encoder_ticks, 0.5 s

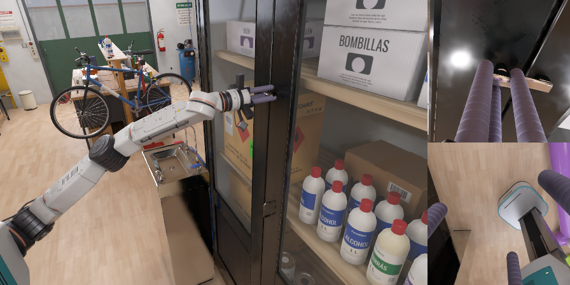R joints 161 10 13 74 132 107 156, 614 -240 1324, 0 0 -100, 0 -100 0, 116. L joints 137 37 54 36 -111 -53 -84, 815 685 1605, 71 70 -1, -61 61 -51, 24. Torso joints 755. Camera 969 -200 1889, -34 82 -46, 93 36 -5
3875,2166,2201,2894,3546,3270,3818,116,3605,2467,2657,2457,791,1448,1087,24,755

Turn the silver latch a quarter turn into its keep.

3875,2166,2201,2894,3546,3270,3818,116,3608,2470,2652,2463,780,1454,1085,48,755
